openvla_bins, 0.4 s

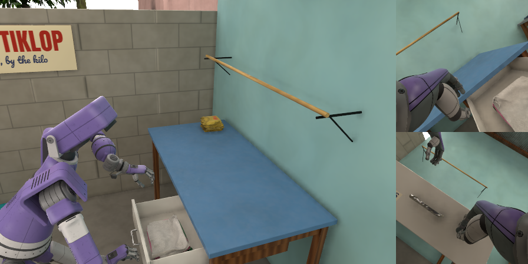R -293 578 1370, 66 46 60, 59 -81 -4, 0, tips 15 42 124, 22 51 126, 5 51 125, -13 51 122. L -274 277 1584, 39 80 45, -90 43 3, 36, tips 15 -21 124, 21 -72 126, 4 -72 125, -13 -73 122. Base. Camera 1804, 3 -91 -42

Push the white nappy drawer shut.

138 128 131 128 128 128 0 128 128 128 128 128 128 128 128 128 128 128 128 128 128 128 128 128 128 96 128 128 128 128 128 128 128 128 128 128 128 128 128 128 128
